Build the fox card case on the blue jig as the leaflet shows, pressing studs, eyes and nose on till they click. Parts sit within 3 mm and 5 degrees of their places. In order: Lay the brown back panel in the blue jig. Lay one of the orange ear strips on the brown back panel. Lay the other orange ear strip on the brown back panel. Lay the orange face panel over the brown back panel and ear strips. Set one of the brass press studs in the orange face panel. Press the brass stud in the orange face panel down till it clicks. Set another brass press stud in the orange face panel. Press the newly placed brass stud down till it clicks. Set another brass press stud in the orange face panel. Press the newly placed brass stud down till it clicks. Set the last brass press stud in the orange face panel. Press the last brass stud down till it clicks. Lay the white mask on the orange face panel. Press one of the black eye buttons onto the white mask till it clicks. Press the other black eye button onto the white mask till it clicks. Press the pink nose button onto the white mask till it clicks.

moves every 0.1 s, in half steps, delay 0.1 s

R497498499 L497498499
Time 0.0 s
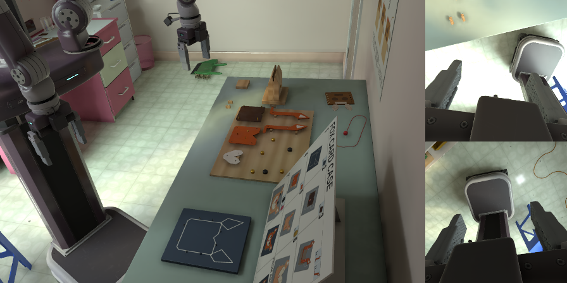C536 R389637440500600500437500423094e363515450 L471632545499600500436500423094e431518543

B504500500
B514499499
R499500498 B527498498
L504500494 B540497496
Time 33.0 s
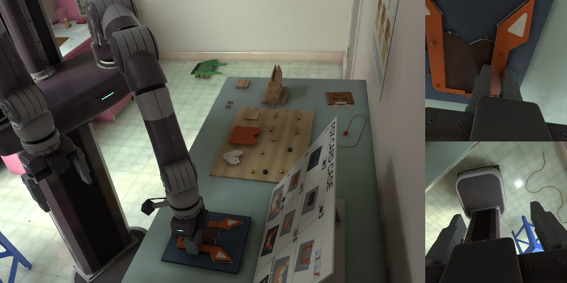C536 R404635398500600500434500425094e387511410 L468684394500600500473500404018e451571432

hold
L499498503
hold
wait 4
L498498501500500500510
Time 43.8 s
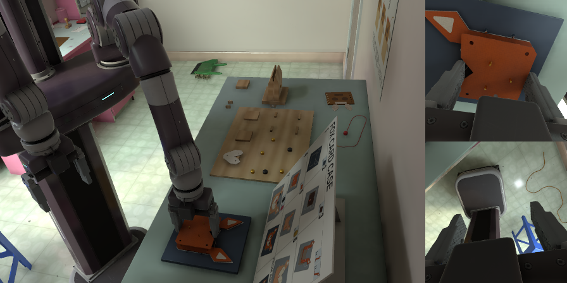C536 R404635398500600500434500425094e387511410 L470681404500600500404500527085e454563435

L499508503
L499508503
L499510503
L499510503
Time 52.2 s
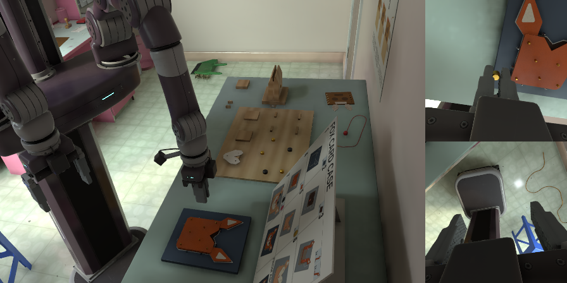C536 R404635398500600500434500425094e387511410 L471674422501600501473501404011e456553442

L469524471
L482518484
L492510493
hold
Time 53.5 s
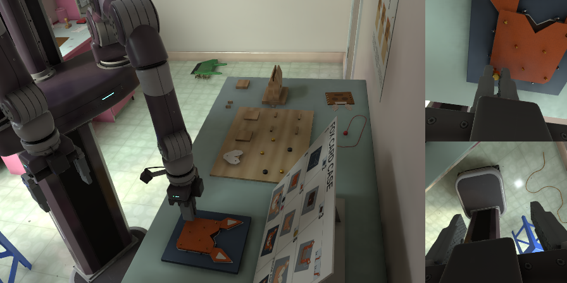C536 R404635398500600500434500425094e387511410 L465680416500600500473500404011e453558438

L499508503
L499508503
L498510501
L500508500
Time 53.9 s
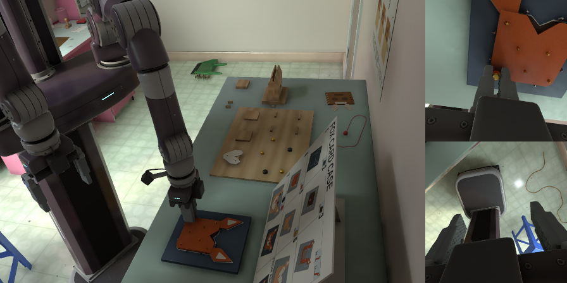C536 R404635398500600500434500425094e387511410 L465682416500600500472500404011e453560438

hold
L499498503
hold
hold
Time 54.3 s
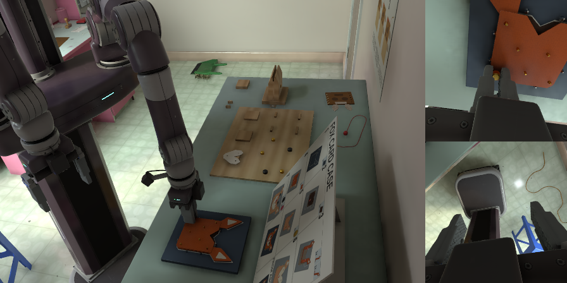C536 R404635398500600500434500425094e387511410 L465682416500600500472500404011e453560438

hold
hold
hold
L500500500499500498510
L500500500499500498508
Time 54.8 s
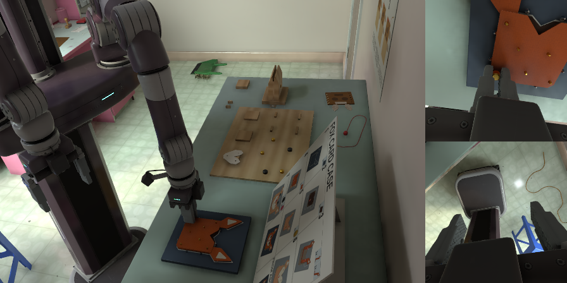C536 R404635398500600500434500425094e387511410 L465682416501600500472500404019e453560438

hold
hold
L499494503
L499486503
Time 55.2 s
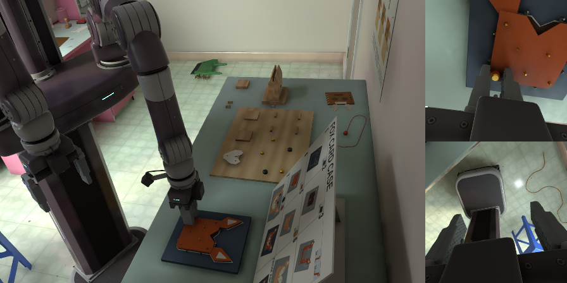C536 R404635398500600500434500425094e387511410 L465682416501600500472500404019e453559438

L499482503
L498488501501500502500
hold
hold
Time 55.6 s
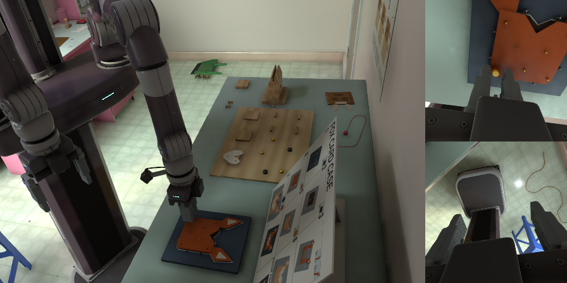C536 R404635398500600500434500425094e387511410 L465680416500600500472500404019e453558438

hold
L499498503500500500481
hold
hold
hold
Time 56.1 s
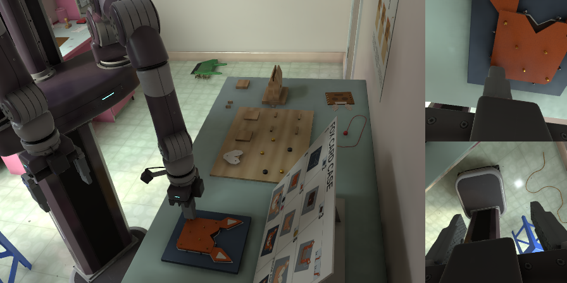C536 R404635398500600500434500425094e387511410 L465680416500600500472500404000e453558438

hold
L501504502
L501508502
L498512501
L498516501
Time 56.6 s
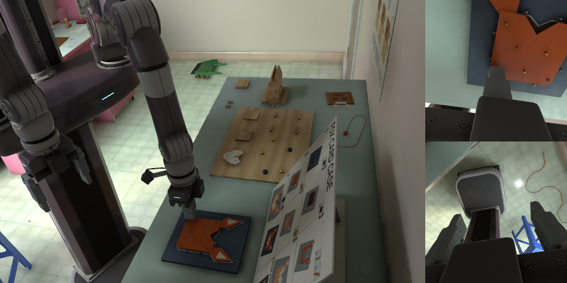C536 R404635398500600500434500425094e387511410 L465681416500600500472500404000e453558438

L499518503
hold
hold
hold
L499498503
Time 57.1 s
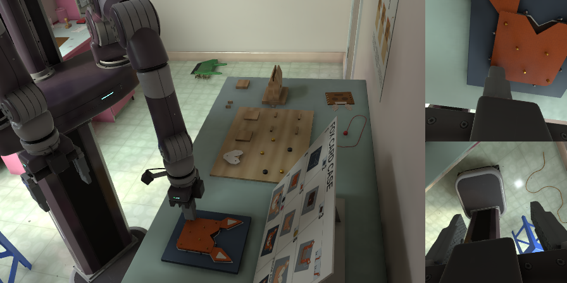C536 R404635398500600500434500425094e387511410 L465681416500600500472500404000e453559438

L503478505
L526460518
L550452534499500498527
L573460551
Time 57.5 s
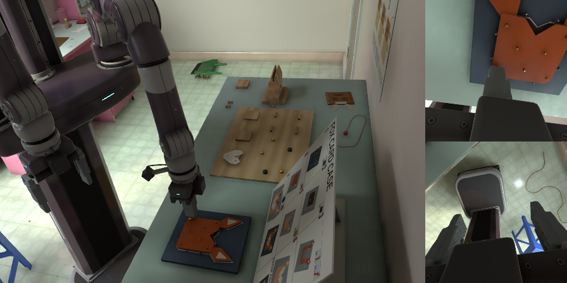C536 R404635397500600500434500425094e387511410 L469676418500600500472500404000e456553442

L587472560500500500500
L592484561
L595488562
L595494562
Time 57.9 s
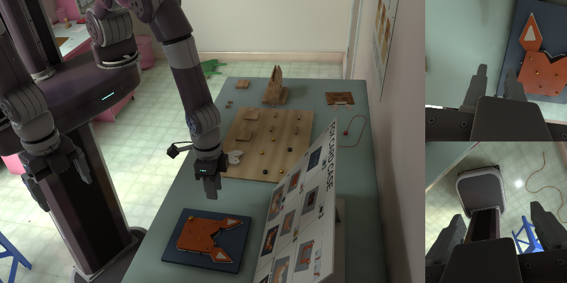C536 R404635398500600500434500425094e387511410 L486671430500600499472499404027e469550452

L593498563
L594502565
L594506565
L593512563
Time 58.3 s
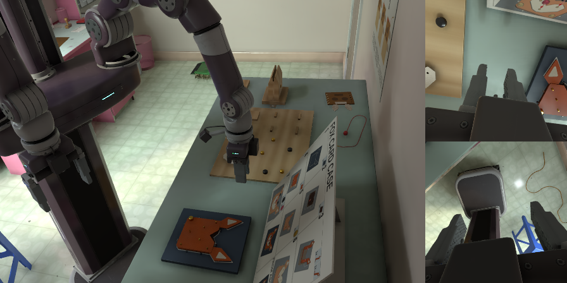C536 R404635398500600500434500425094e387511410 L506671442499600499472499404027e480553463

L591518560
L582522555
L570524546
L550524534
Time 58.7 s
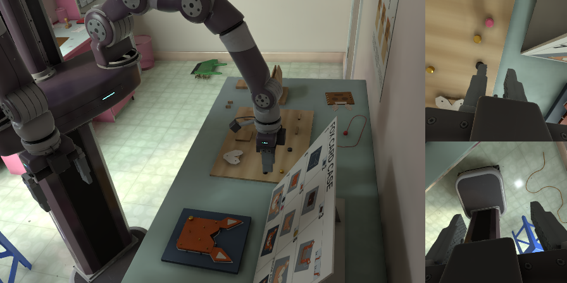C536 R404635398500600500434500425094e387511410 L524675454499600499472499404027e489562472

L532522521
L515514510
L505504504
hold
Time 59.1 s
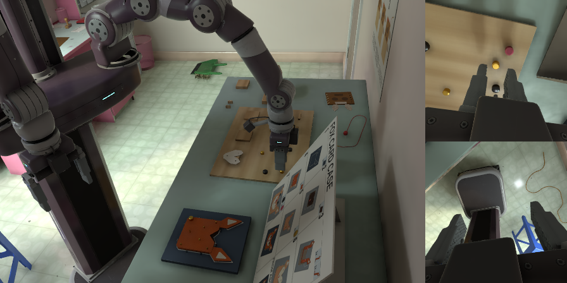C536 R404635398500600500434500425094e387511410 L530679458499600500472500404027e491567474

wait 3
L497498499
hold
L497498499
hold
hold
L500508500
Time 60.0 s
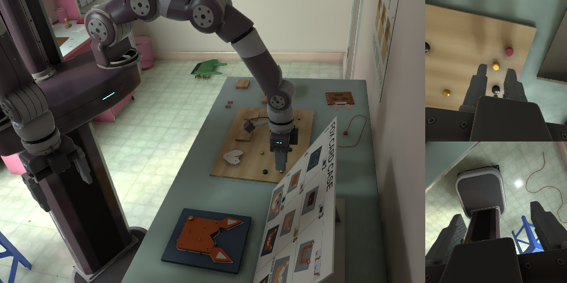C536 R404635398500600500434500425094e387511410 L530679457500600500472500404027e491566474

L500520500
L500524500
L500518500
L500512500
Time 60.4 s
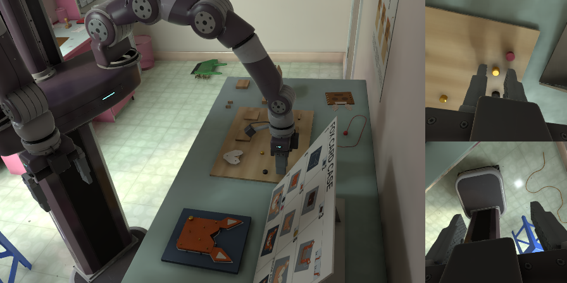C536 R404635398500600500434500425094e387511410 L530684457500600500472500404027e491571473

L497508499
L497504499
hold
L498498501
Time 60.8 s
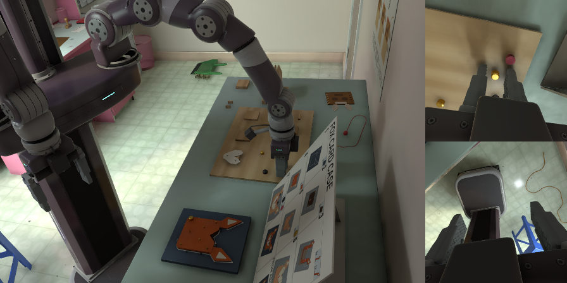C536 R404635398500600500434500425094e387511410 L530685457500600500472500404027e491572473

L498498501500500500473
L498498501
hold
hold
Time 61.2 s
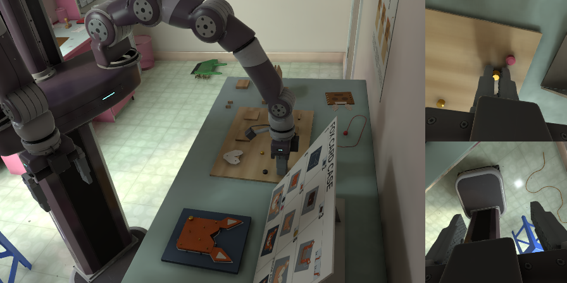C536 R404635398500600500434500425094e387511410 L530685457500600500472500404011e491572473

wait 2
L495480498
L490462494
L469454476
L447458456
